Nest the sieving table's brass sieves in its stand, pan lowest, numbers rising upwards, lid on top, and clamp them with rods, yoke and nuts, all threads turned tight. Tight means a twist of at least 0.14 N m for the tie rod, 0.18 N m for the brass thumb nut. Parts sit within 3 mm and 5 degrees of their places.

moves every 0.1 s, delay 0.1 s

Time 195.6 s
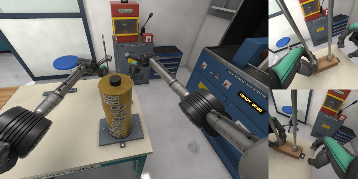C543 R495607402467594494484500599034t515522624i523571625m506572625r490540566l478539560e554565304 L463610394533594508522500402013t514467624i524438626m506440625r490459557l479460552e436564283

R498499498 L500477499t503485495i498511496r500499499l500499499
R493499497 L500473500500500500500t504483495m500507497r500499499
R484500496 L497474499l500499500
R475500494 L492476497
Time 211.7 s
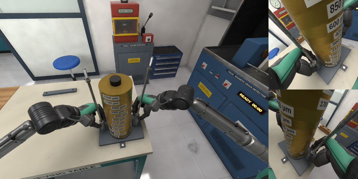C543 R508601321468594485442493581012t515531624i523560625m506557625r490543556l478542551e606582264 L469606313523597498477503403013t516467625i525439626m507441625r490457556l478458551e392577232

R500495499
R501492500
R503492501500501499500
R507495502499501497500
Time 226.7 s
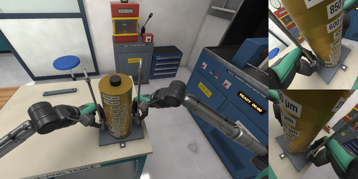C543 R508602322484598486442502582012t515531624i524560625m505556625r490543556l478542551e602582271 L469606313523597498477503403012t515467624i525438626m506441625r490457556l478458551e392577232

R499500501502500503500
R499501500500500504500
R499501500499500504500
R500500499497500501500t503515495i497489495
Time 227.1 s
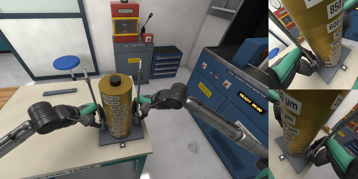C543 R508603322479597487442498582012t515531624i524560625m505556625r490543556l478542551e603582269 L469606313523597497477503403012t515467625i525439626m506441625r490457556l478458551e392577232

R501499498497500498500
R500499498498500498500
R500499499
hold
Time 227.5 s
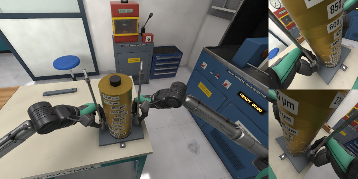C543 R508603321481597484442502582012t515531624i523560625m505556625r490543556l478542551e603582270 L469606313523597497477503403012t515467625i525439626m506441625r490457556l478458551e392577232

hold
R500503499
R500507499
R501507499
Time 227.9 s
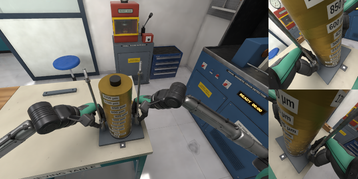C543 R508604322481597485442502582012t515531624i523560625m505556625r490543556l478542551e603582270 L469606313523597498477503403012t515467625i525439626m506441625r490457556l478458551e392577232

R501504499500501500500
R501503498500507500500
R501503498499513499500
R501503497499517499500
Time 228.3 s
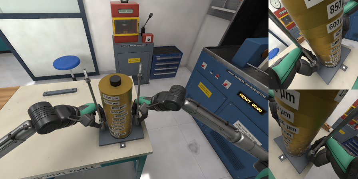C543 R508605322480597486448501585012t515531624i523560625m505556625r490543556l478542551e603583269 L469606313523597498477503403012t515467625i525439626m506441625r490457556l478458551e392577232

R501502497500518500500
R500502497500519500500
R500502497499518500500
R500502497499512500500
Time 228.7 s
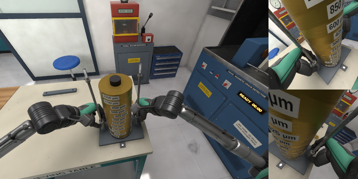C543 R508605321477597492472501596012t515531624i523560625m505556625r490543556l478542551e600587266 L469606313523597498477503403012t515467625i525439626m506441625r490457556l478458551e392577232

hold
hold
R500498498
R499495498
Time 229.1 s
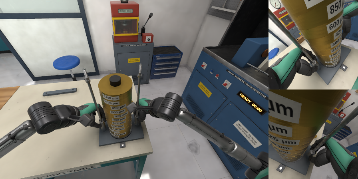C543 R508605321476597493479502598012t515532624i523560625m505557625r490543556l478542551e598588266 L469606313523597498477503403012t515467625i525439626m506441625r490457556l478458551e392577232

R499494499t501514495i498488496
hold
hold
hold
R500498498500500502500t501507498i499494498m500497498 L500499499500499499500t502491498i498507498
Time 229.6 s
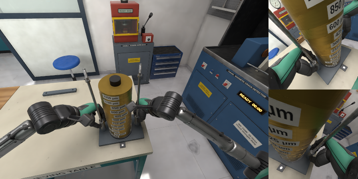C543 R508604321477597492479503598012t514532623i523561625m505557626r490543556l478542551e597588266 L469606313523597497477503403012t515467625i525439626m506442625r490457556l478458551e392577232

R500500498500500503500t501500500i500499500m500499500 L500501499500498497500t500499500i500500501m500500501
R500501498500500505500t500499500i500501500m500501500 L500502499499496496500t500501500i500499500m500499500
R500502498499500507500t500498500i500501500m500502500 L500503499499495495500t501501500i500498500m500498500
R500504498498500510500t500498500i500502500m500502500 L499504499499493492500t501502499i500498499m500497499
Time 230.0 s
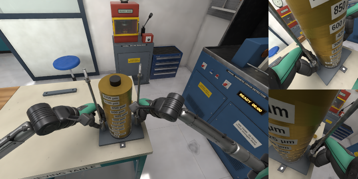C543 R508605321472596493479501598015t514531624i524563626m505559626r490543556l478542551e599588265 L469606313527596498481503402015t515469625i524437626m506441626r490457556l478458551e392577231

R500506498497501513500t500497500i500502500m500502500 L498505498499491490500t501502500i500497500m500497500
R501507498497501515500t501496500i500504499m500508499r500498504l500499503 L498506498499490488500t500505500i500495500m500493500r500500503l501502502e496499483
R501507498498501516500t501498501i500503500m501509499r500499503 L499505498499489487500t500504500i500497500r500501504l500501503
R501507499498501515500t501499501r500498507l501498506 L498505498499489487500t500502500r500503504l501502506
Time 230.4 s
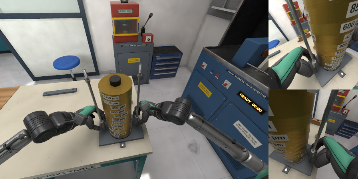C543 R508607320452587489480501598025t514527624i524567625m505567625r490542558l478541553e605587255 L469608313544590502497504400026t515474625i524433626m506434625r490458559l478459553e391578224

R501506499498501514500m501502500r500500504l501499504 L498505498499489487500r500501505l500501504
R502505500498501511500m500498500r500500504l500500503 L498506499499489488500r500501505l500500502
R502503500499501508500r500500502l500500502 L499505499499490489500i499500500r500500504l500500502
Rm500498500r500500502 L499504499499492491500
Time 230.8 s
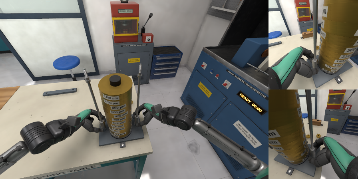C543 R508609320439578488481500598026t514527624i524567626m506569625r490541563l478540557e608586250 L469610313557582508512502401027t515474625i524433626m506433625r490460564l478460557e391578218

R500500498500500501500 L500503501499494493500
R499499490r500499501l501500501 L503500511r500500501l501500501
R500498483r500499501 L505498519500499499500
R505498487 L499497514
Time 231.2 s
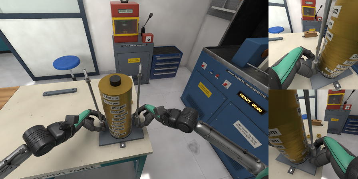C543 R508608318437577488481499598030t514527624i524570626m506574627r490541565l479539559e609585247 L470611315563577512519500402030t515477625i523433626m506433625r490460566l479460559e394581215

R512499494i499495499m500489498 L489498504t500493499l500501501
R517499497i498491498m500484496r500500501 L481498500t499488498
R516499499i498486497m500483495 L480497497t497485498
R501500515i498481497m500487496 L486498480t497481497
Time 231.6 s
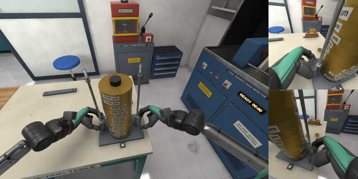C543 R513608317437577488481500598030t515527624i524578627m506565624r490540566l479540559e614580244 L465610317563576512519500402034t515481625i523433626m506433625r490460566l479461560e392579216

R485501531i498481496m500500501 L496500462t500484497
R480500525i499489497m500505502 L507501471t500498500
R484499508i500501501 L514500493t500505501
R486501500t505506499i501506502m500503500 L520500502i501504499
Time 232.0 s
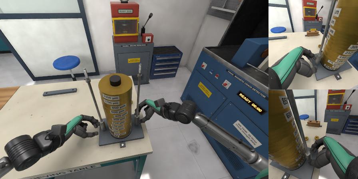C543 R508608326437577487480500598028t509519625i523559623m506565625r490540566l479540559e608585253 L465610308562577513520501402023t514469624i522429626m506432625r490460566l479461560e389573208

R487501497t508510499i501507502 L523501505
R498500482t508514499 L518500519t501502500i501510498
R511499467t504513498 L511500532i500513497
R518499474t501505499 L500499525i500507498m501500500
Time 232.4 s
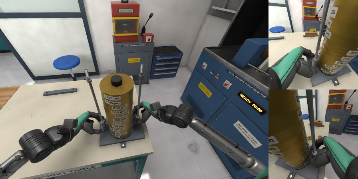C543 R507608318437577488481500598026t517529624i524567625m507572626r490540566l479540559e609585248 L471611315563577512519500402028t515476624i523434625m506432625r490460566l479461560e396583216

R518500491t498498500 L489498509i500500501e492491505
R519501498m499485497 L481499502t500491499i500497501
R517500500499500500500t498497501i497487498m499484496 L479498498t497487498i500497501
R502500515i496482497m499487496 L485498480t496483498
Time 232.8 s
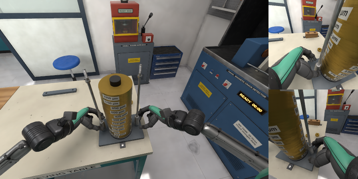C543 R513608317437577488481499598033t516528624i526581627m507570626r490540566l479540559e613581245 L467611317563577512519500402037t517485625i524434625m506432625r490460566l479461560e393580217

R486501531i497481497m500499500 L496500463t499485498
R480500525i499488497m500503501 L508501472t500498500
R483499509i500501501m500504502e486511514 L515500493t501503500
R486501501i501506502 L520500502t501505501
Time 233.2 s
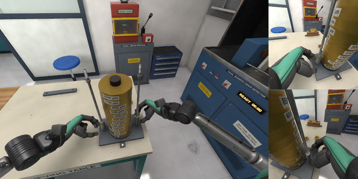C543 R508608326437576487480500598029t510519625i523560623m506566625r490540566l479540559e609584253 L465610308562577513520501402024t514470624i523429626m506432625r490460566l479461560e389573209

R488501498t506511499 L523501505i501506499
R499500482t506513499m500501500 L518500519i501511499
R511499467t504513498 L511500532i500513498
R518499474t501505499i500501500 L500499525i500507499m501500501
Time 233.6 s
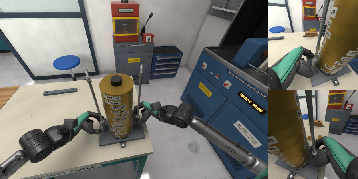C543 R506608320437577487481500598025t516527624i523567626m506567626r490540566l479540559e608586252 L471610313563577512520500402027t515474625i524433625m506432625r490460566l479461560e394581212

R518500491t498498500 L489498509i500499500
R519500498i499493498m499485496 L481499502t499492499
R517500500i498486498m500483496 L479498498t497487498i500497501
R502501516i497482497m500487496 L485498479t496483497
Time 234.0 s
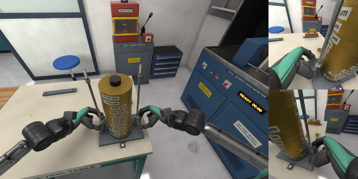C543 R513608317437577488481500598033t515527624i526581627m506570626r490540566l479540559e614579246 L467611317563576512519499402038t517486626i524434625m506432625r490460566l479461560e394581217

R486501531t500499500i497481497m500499500 L496499463t499484497i500499500
R480500525i498488497m500504501 L507500472t500498500
R484499509i500501500 L513500493t501503501
R490501501t504506500i501506502 L513500501t501505501
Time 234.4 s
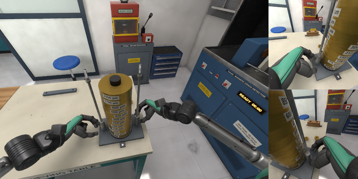C543 R508608326437577487480501598031t510518625i522560623m506566625r490540566l479540559e609584254 L466610308562577513520501402026t514471624i522427626m506432625r490460566l479461560e390575208

Rt506510500 Li501507499
Rt506514499i501503501 Li501510499
R501499502501501500500t505517498 Li501511499
Rt504518498i500501500 Li501512498
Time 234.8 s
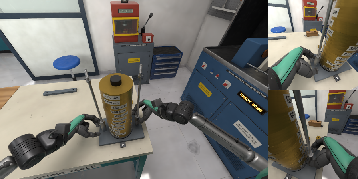C543 R506608325437577487480501598036t514516625i524567625m506567625r490540566l479540559e608585254 L467610308563577513520500402030t515473624i523426626m507432625r490460566l479461560e391576209

Rt504519497 L507501499i501513498
Rt503520496 Li501515497
Rt502521496 Li501515497
R501498503t502522495 L510500498i500516497
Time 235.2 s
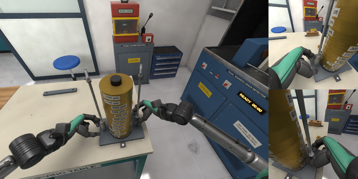C543 R506608325437577487481501598033t517519625i524567625m506567625r490540566l479540559e608585254 L467610308562577513520500402029t515474624i524428626m507432625r490460566l479461560e391577209

R497498503t501523495 L516500498i500516497
R496498498t501523495 L521500504i500517497
R505498481t500521495 L519500521i500518496
R515498469t499517495 L510500531i498520495m500501500
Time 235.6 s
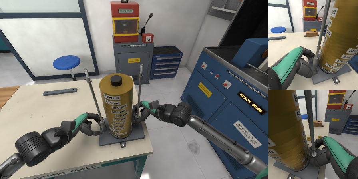C543 R505608323437577488481500598021t518531624i524567625m506567625r490540566l479540559e607586253 L470610311563577513520500402028t515474624i526430626m506431625r490460566l479461560e394580210

R519499479t498507497 L495498521i498508497
R518500493t498494502 L485499506i500492502e490489502
R519501498t498486504i499491498m498485496 L480499501t498491499i500488503e487484496
R514501502t499485504i497486498m499486497 L481498496t496487498e486483491
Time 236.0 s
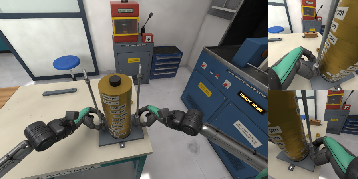C543 R511608317437577489481499598023t516539621i526580627m507575627r490540566l479540559e613581246 L468611317564576512519499402034t519485626i524440624m506432625r490460566l479461560e395582217

R499501519i497481497m500491497 L487499476t496483498i500495501e485478477
R484501531t500495501i498482497m501500500 L498500463t499488498e487479471
R481499522i499492498m500503501 L509500476t500499500e498495484
R484499506i501503501m500504502 L516500496t501503500e508512501
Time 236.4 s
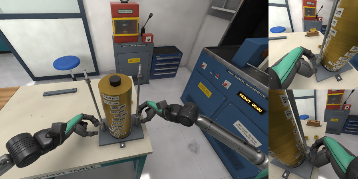C543 R509608326437577488481500598026t512522625i523561624m506564624r490540566l479540559e611582252 L464610307563577513519500402023t514469624i524430626m506432625r490460566l479461560e389574209

R485501500t505508500i501506502m500502501 L522501502t501504501i501504500
R490502495t507512499i501506501 L522501508i501508499
R502500478t505514499 L516501523i501513499
R513499467t503512498i500501500 L510500532t500501500i500513498
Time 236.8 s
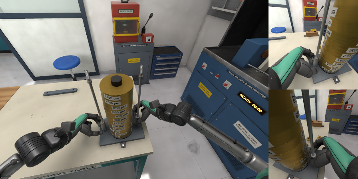C543 R505608323437577488481500598029t516523625i524567625m506567625r490540566l479540559e608586254 L470610310562577513520500402028t515473624i524428626m505433624r490460566l479461560e394579210

R519499478t500503499 L498499522i500505499
R519500493t498498500 L487498507i500499500
R519501497t498496501i498492499m498485496 L480499502t499491499i500496501
R514501502i497486498m499485496 L480498495t497487498
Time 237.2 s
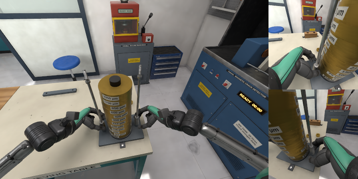C543 R511608317437577488481499598034t516529624i526580627m507575627r490540566l479540559e614580247 L469611317563576511519499402037t517485626i524435625m506432625r490460566l479461560e395582217

R498501519i497481497m500492497 L487498475t497482497
R484501532i498482497m500501500 L498500463
R481500522 L509500477t500499500
R484499506i501503501 L516500496t501504501
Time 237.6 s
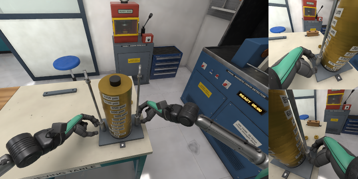C543 R509608326437577488481500598027t512522625i523561624m506565624r490540566l479540559e612581252 L464610307563577513519500402023t514469623i524429626m506432625r490460566l479461560e389574209

R485501500i501506501m500502501 L522500502i500505499
R490501495t506512499i501506501 L521501507i501509498
R502500478t505514498 L515501523i501514498
R513499467t503512498 L510500532i500513498
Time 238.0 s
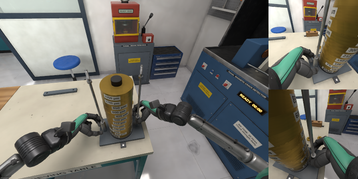C543 R506608321437577488481500598026t516526624i524567625m506568625r490540566l479540559e609585252 L471611312563577512520500402027t515473624i524431625m506432625r490460566l479461560e396582213

R519499478t501503499e522480484 L498498522i500506499
R518500494t499498500m500492498 L486498507i500499500
R519501498t498496501i498491499m499484496 L480499502t499491499i500496501
R514501502i497486498m499485496 L480498496t496487498
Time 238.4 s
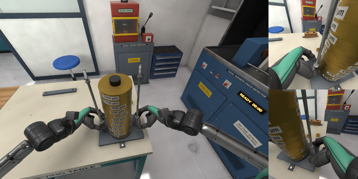C543 R512608317437577488481499598033t516528624i526580627m507571626r490540566l479540559e616577247 L468611317563576511519499402038t518486626i524435625m506432625r490460566l479461560e394581216

R499501519i497482498 L487499475t496483498
R484501532i498482497m500501500 L498500463t499486498e486476471
R481499522i499492498 L509500476t500499500e497493485
R484499506i500502500m500504501 L516499496t501503501e508511502
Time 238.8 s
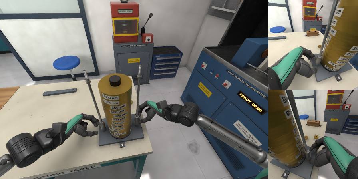C543 R509608325437577488481500598026t512522625i523562624m506565624r490540566l479540559e612580253 L465611308563577512519500402023t514469624i524429626m506432625r490460566l479461560e389575209

R486501500t506507499i501506501m500502501 L522500502t501505501i500505499
R489501495t508511499 L521500508i501509499
R501500478t506514499 L515501523i501514498
R513499467t503512498 L510500531i500513498
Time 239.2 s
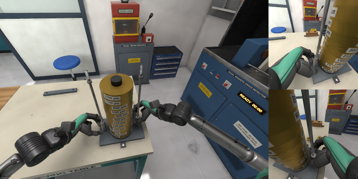C543 R505608323437577487481500598029t516524625i524566625m506568625r490540566l479540559e609584255 L470610310563577513520500402029t515473625i524428626m505432624r490460566l479461560e394580210

R519499478t500503500 L497498522i500505499
R518501493t498498500 L487498507i500498500
R519501498t498496501i498491499m499484496 L480499502t499491499i500496501
R517500497i497485498m500485496 L480498502t497487498
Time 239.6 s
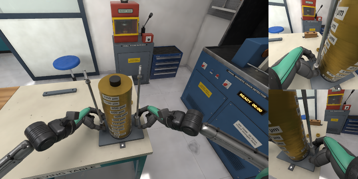C543 R512608317437577488481499598033t516528624i526581627m506572626r490540566l479540559e617576247 L468611317563576511519499402038t517486626i524434625m506432625r490460566l479461560e394581216

R510500496i497481497 L487498503t497483497
Ri497480497m500501500 L496499502t500484497
Ri498482496 Lt501491498
Ri499484496m500503501 Lt502495499
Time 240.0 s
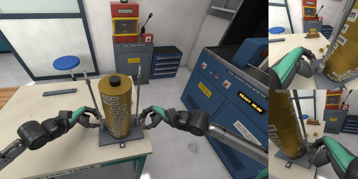C543 R515608316437577488482500598023t515526625i522564625m506566624r490540566l479540559e618574247 L464610318563577512519500402021t514468623i524433625m506432625r490460566l479461560e392579216

Ri500497499m500502501 Lt501504501
Ri501507502 Lt501506502
Ri501509503 Lt500506501
hold
